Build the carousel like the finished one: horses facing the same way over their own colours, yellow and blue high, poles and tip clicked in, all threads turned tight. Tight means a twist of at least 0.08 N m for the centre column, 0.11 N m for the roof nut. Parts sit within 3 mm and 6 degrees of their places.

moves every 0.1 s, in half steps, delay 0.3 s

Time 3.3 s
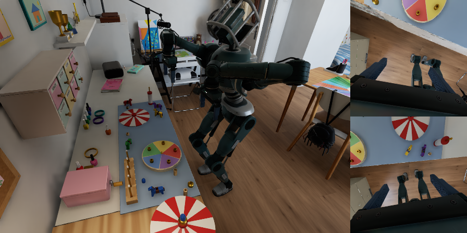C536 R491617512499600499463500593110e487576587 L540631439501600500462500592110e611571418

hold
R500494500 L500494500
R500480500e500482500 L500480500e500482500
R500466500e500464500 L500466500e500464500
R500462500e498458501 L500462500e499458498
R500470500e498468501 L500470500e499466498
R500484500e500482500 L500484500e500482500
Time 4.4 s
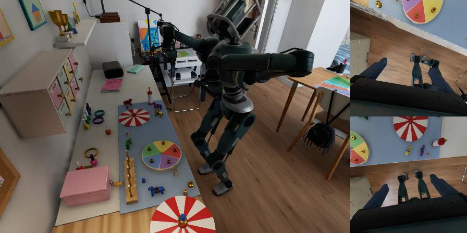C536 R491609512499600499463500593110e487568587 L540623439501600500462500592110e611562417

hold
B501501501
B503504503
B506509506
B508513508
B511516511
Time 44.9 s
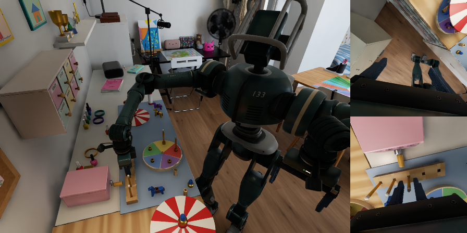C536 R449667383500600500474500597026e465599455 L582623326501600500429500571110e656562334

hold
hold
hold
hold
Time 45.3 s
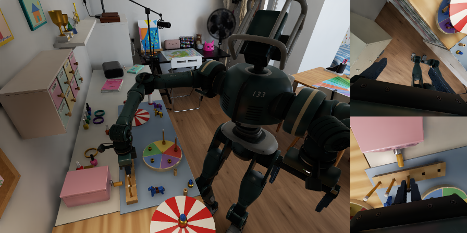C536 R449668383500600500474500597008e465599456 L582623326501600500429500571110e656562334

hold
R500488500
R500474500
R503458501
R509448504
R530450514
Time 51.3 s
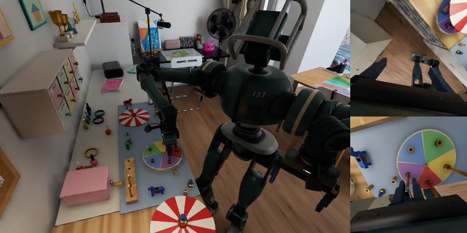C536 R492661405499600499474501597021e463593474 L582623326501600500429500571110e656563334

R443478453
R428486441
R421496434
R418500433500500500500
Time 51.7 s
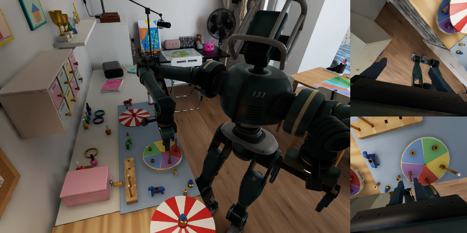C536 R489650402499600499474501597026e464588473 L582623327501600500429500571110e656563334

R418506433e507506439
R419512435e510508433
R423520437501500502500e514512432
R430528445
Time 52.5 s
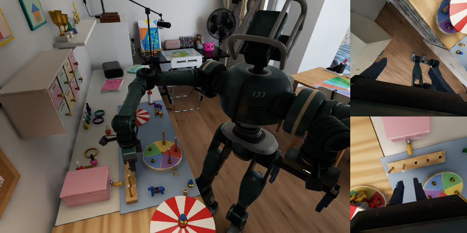C536 R458651376500600500474500597026e467591449 L582623326501600500429500571110e656563334

R500548500
R501534502
R500516500
hold
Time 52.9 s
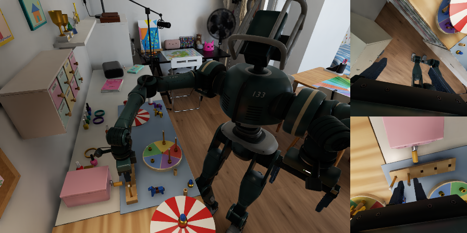C536 R452663371500600500474500597026e468597444 L582623326501600500429500571110e656563334

hold
hold
hold
R501502502
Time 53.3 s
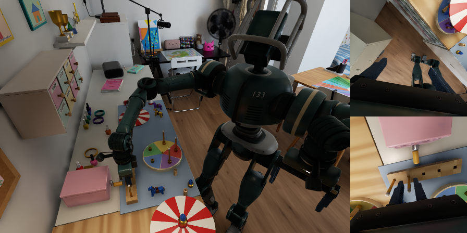C536 R452667371500600500474500597026e469600444 L582623326501600500429500571110e656563334

R502502503500500500474
hold
hold
hold
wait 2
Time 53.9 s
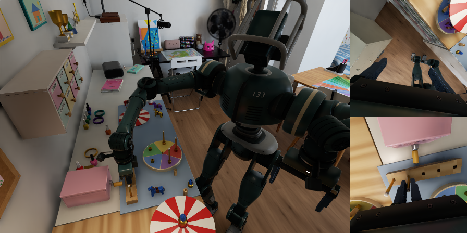C536 R452668372500600500474500597008e468600444 L582623326501600500429500571110e656563334

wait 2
R500490500
R500476500
R501460502
R503450508
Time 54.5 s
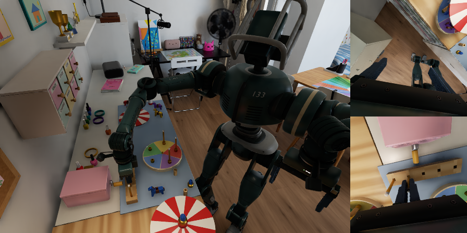C536 R452667372500600500474500597007e468600444 L582623326501600500429500571110e656563334

R508452528
R513462551
R519468575
R523472589
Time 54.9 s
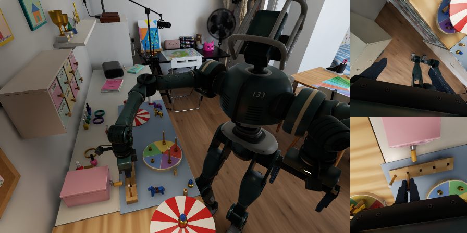C536 R453660372500600500474500597007e468596446 L582623326501600500429500571110e656563334

R527480596499500498500
R529484600e496488604
R529490600
R528494598
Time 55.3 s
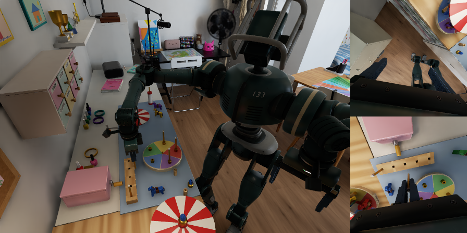C536 R457652390499600499474501597007e464591462 L582623326501600500429500571110e656563334

R525500597
R525506593
R522516576
R517524553
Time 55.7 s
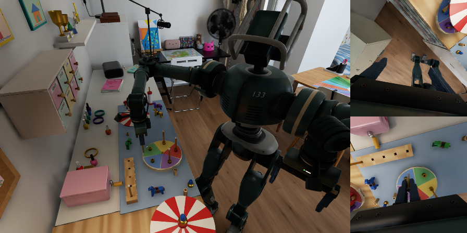C536 R462650409499600499474501597007e464591485 L582623326501600500429500571110e656563334

R507528526500500500500
R503526508
R500516500
R500506500
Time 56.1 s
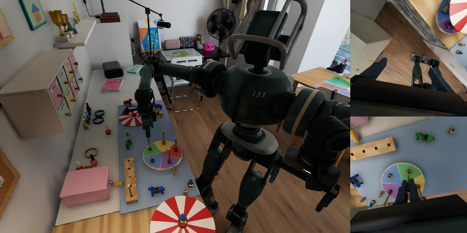C536 R467654426499600499474501597007e468594501 L582623327501600500429500571110e656563334

hold
hold
hold
R499506498
R500514496
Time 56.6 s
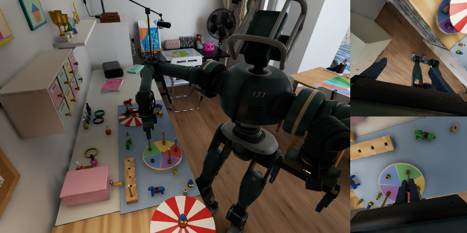C536 R467657426499600499474501597007e469595502 L582623326501600500429500571110e656563334

R501520497
R500520500
R500520500
R500518500
R500516500
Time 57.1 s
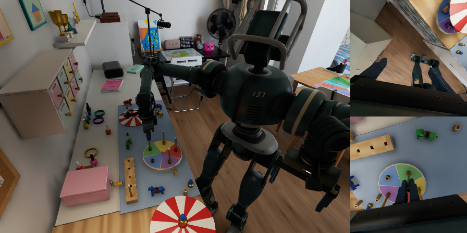C536 R467659426499600499474501597007e468596501 L582623326501600500429500571110e656563334

R500516500e499498494
R500516500
R498520501
R498520501
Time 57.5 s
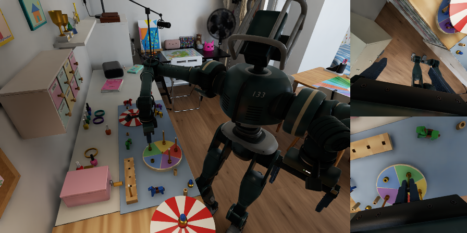C536 R467663426499600499474501597007e468597501 L582623326501600500429500571110e656563334

R500518500
R500512500
R500502500
R500494500
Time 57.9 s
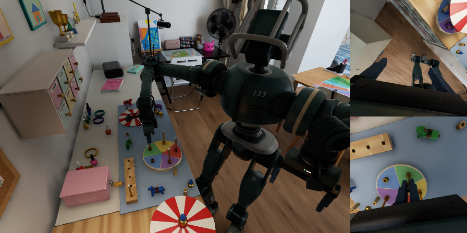C536 R467663426499600499474501597007e468596501 L583623327500600500429500571110e656562334

R500488500
R500486500
hold
hold
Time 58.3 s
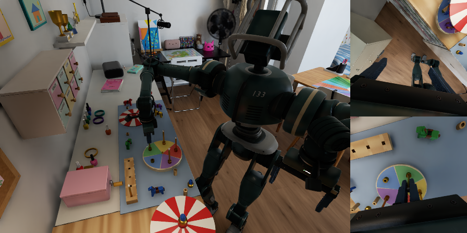C536 R467663426499600499474501597007e468596501 L582623326501600500429500571110e656562334

hold
hold
R500502500
R500508500
hold
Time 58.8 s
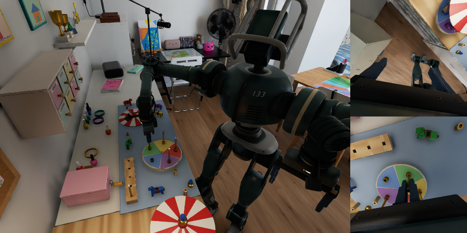C536 R467662426499600499474501597007e468596501 L582623326501600500429500571110e656562334

R503502501500500500512
hold
R503500501500500500500
R500500500
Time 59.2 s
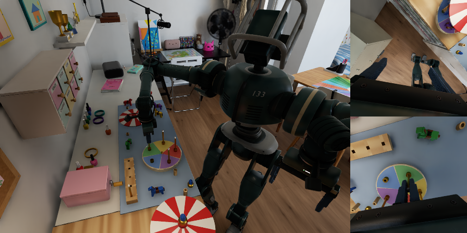C536 R466663426500600499475501597007e468596501 L582623326501600500429500571110e656562334

R500498500
R500488500
R500474500500500500507
R499456498
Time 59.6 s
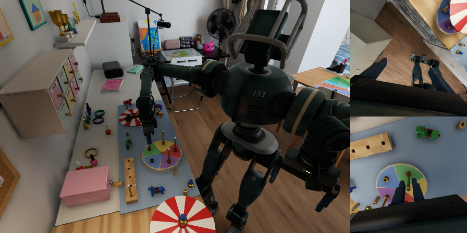C536 R467663426500600499475501597019e468596501 L582623326501600500429500571110e656562334

R499446494
R495454473
R491468447e484478448
R485478422e481472420
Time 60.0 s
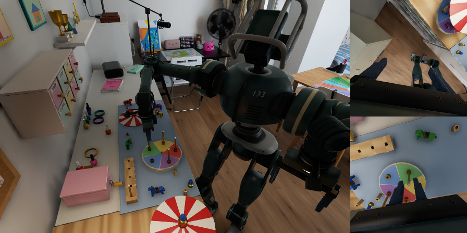C536 R467656425499600499475501597026e468595501 L582623327501600500429500571110e656562334

R481486406e482476403
R480492397e485488394
R481498394500500500500
R480502397
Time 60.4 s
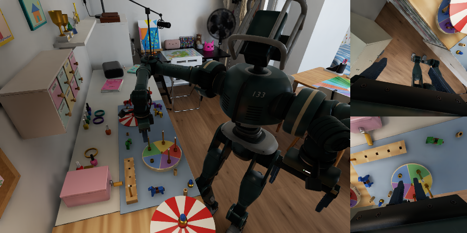C536 R464649413500600499475501597026e465591491 L582623326501600500429500571110e656563334

R479506395
R481510394
R480514397
R481520401501500502500
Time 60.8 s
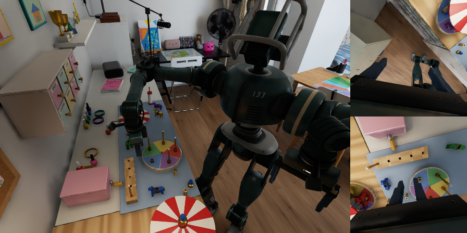C536 R460648390500600500475500597026e464589468 L582623326501600500429500571110e656563334

R482526410
R486532433
R492540460
R494552483
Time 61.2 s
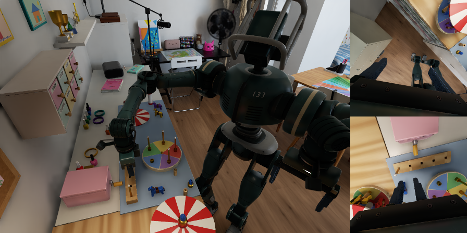C536 R457652368501600501475500597026e469592444 L582623326501600500429500571110e656563334

R495558496
R498550501
R500534500
R500516500
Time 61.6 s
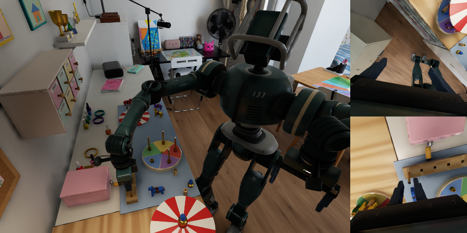C536 R455661360500600501475500597026e475598432 L582623326501600500429500571110e656563334

hold
hold
hold
hold
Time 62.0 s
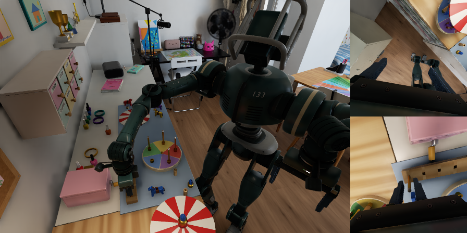C536 R455667360500600500475500597026e475602431 L582623326501600500429500571110e656563334

R501502502
R500502504500500500474
hold
hold
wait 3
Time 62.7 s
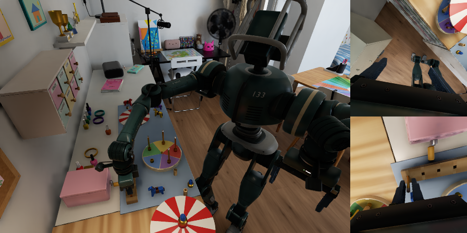C536 R455668360500600500475500597013e474602432 L582623326501600500429500571110e656563334

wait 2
R500488500
R500474500
R501458502
R504450510
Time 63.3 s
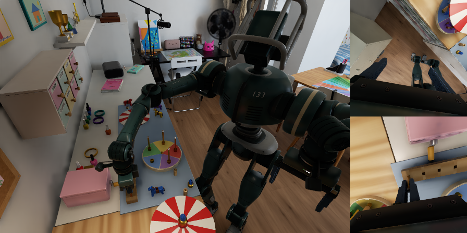C536 R455668360500600500475500597007e474602432 L582623326501600500429500571110e656563334

R513450532e480460543
R522458557
R528466579
R534474592499500498500
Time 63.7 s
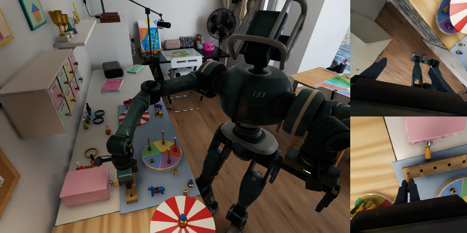C536 R455661361500600500475500597007e473598434 L582623326501600500429500571110e656563334

R538480599
R539486601
R538494599
R536502595500500500500
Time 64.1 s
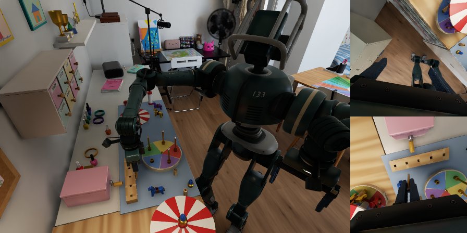C536 R460652374499600500475500597007e466590452 L582623326501600500429500571110e656562334

R530512578
R522524557
R512530530
R505528511e500504504
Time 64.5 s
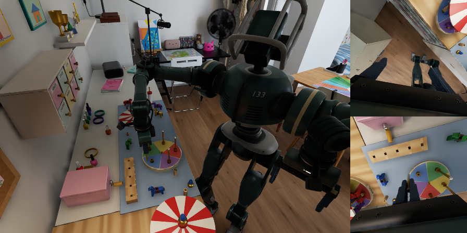C536 R469650398499600498475501597007e463590474 L582623326501600500429500571110e656563334

R501516502
hold
hold
hold
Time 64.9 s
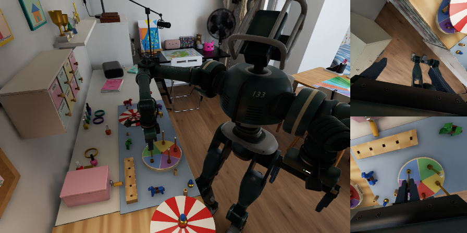C536 R472656406499600499475501597007e464592481 L582623326501600500429500571110e656562334

hold
R500502500
R497506499
R497510499
R497514499
R498518501
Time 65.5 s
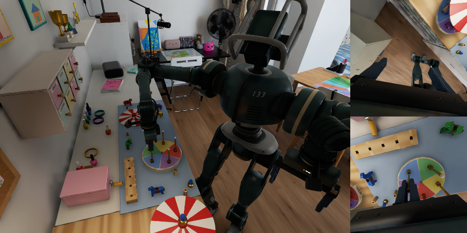C536 R472657406499600499475501597007e464592481 L582623326501600500429500571110e656562334

R500520500
R500520500
R500518500
R500516500
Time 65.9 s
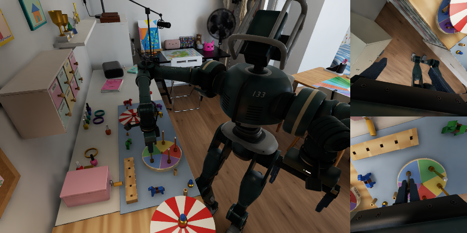C536 R471659406499600499475501597007e463593480 L582623326501600500429500571110e656562334

R500516500
R500518500
R500522500
hold
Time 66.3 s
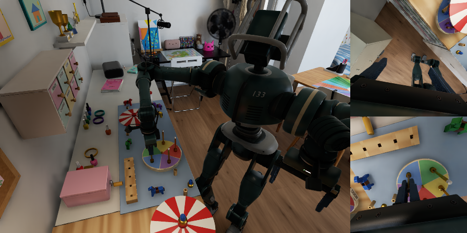C536 R471663406499600499475501597007e463594480 L582623327501600500429500571110e656562334

hold
R500512500
R500504500
R500496500
R500488500
R500486500
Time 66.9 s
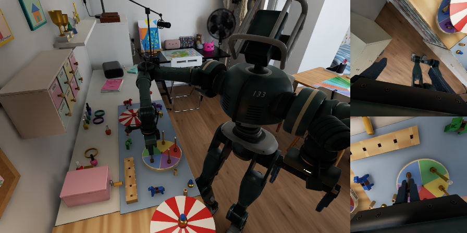C536 R471663406499600499475501597007e463594480 L582623327501600500429500571110e656562334

hold
hold
hold
hold
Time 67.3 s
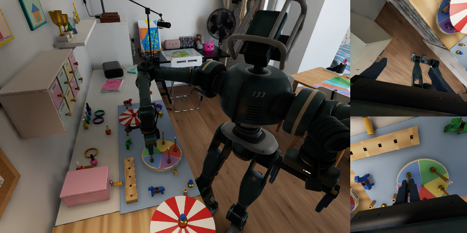C536 R471662406499600498475501597007e463594480 L582623326501600500429500571110e656563334

R500502500
R500508500
hold
R503502501502498499512
hold
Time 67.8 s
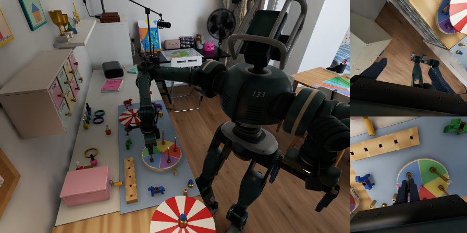C536 R471662406499600498475502597007e463594481 L582623326501600500429500571110e656562334

R501500502500500500500
hold
R498498501
R500488500
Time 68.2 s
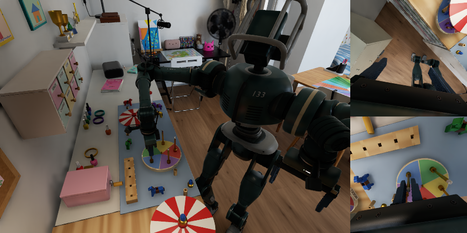C536 R471663405500600499474501597018e463595480 L582623326501600500429500571110e656562334

R500472500500500500510
R500454500
R496444505
R485450521
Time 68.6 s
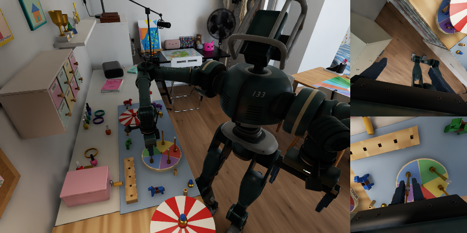C536 R471662406500600499474501597019e463594480 L582623326501600500429500571110e656562334

R470466540500502500500e509486544
R454486562500506500500
R441502579500508500500
R435512588502510499500
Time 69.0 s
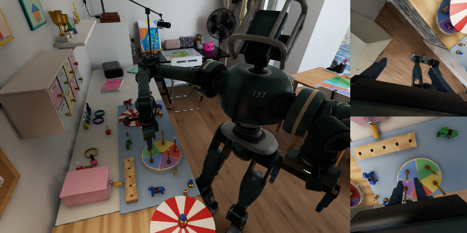C536 R470651408500600499474501597029e464591483 L582623326501600500429500571110e656562334

R435520588502510499500
R435526585502510499500
R435532585501510502500
R437536584501510502500
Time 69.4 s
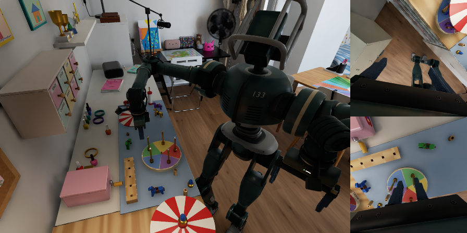C536 R460650421500600499479501598029e467593499 L582623326501600500429500571110e656563334

R439540583503510501500
R441546579502510499500
R443554575500510500500
R455558564501508502500
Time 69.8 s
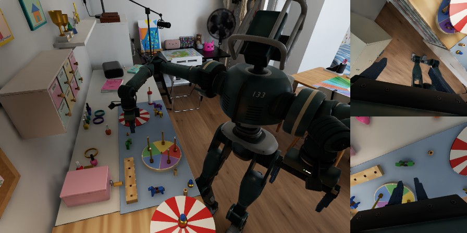C536 R445656440500600499486501599029e473598512 L582623326501600500429500571110e656563334

R468556546
R482548523500502500500
R494534506
R500518500
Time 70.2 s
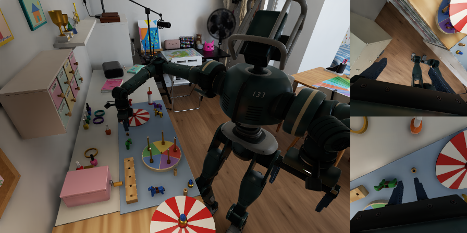C536 R432669458500600500494500600029e476600517 L582623327501600500429500571110e656563334

hold
hold
hold
hold
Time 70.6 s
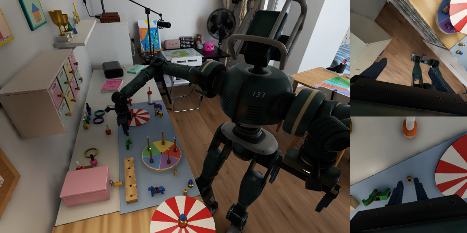C536 R429676461501600500495500600029e476602516 L582623326501600500429500571110e656563334

R501504502
R501510502
R502518503
R504522502501500502500e495498496
R501520502e495496496
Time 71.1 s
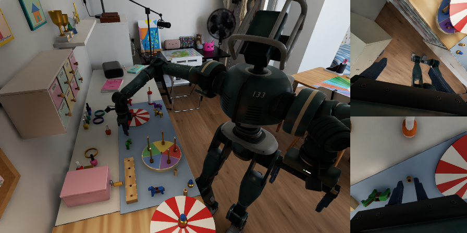C536 R429677461500600500495500600029e476602516 L582623326501600500429500571110e656563334

R499512498
R500506500
hold
hold
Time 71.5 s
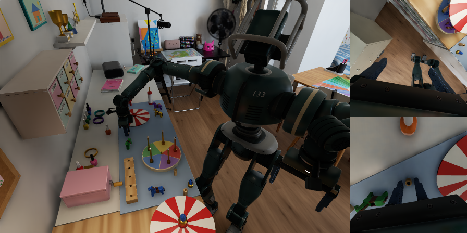C536 R429681461500600500495500600029e476601516 L582623326501600500429500571110e656562334

hold
hold
R500504500
R500508500499500498471
R500508500
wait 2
